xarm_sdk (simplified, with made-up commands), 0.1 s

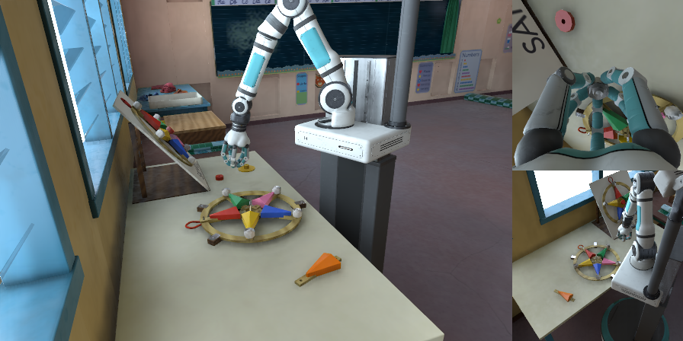R 304 -326 115, 12 -16 -98, 19 97 -14, 25, tips 0 -21 146, 21 -7 146, 12 17 146, -12 16 146, -19 -6 145. Base. Camera 1074 771 610, -58 -72 -37, -76 64 -5
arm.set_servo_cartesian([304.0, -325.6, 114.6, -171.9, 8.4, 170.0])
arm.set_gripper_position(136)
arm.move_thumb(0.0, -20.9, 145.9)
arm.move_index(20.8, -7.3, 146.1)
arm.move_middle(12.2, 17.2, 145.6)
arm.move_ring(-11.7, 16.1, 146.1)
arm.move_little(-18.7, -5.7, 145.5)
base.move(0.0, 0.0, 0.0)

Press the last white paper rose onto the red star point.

arm.set_servo_cartesian([344.4, -279.7, 115.0, -174.0, 8.8, 171.2])
arm.set_gripper_position(56)
arm.move_thumb(0.0, -9.4, 140.3)
arm.move_index(3.0, -0.4, 136.2)
arm.move_middle(1.9, 3.7, 136.5)
arm.move_ring(-1.2, 0.9, 136.5)
arm.move_little(-2.0, -0.7, 136.1)
base.move(0.0, 0.1, 0.0)
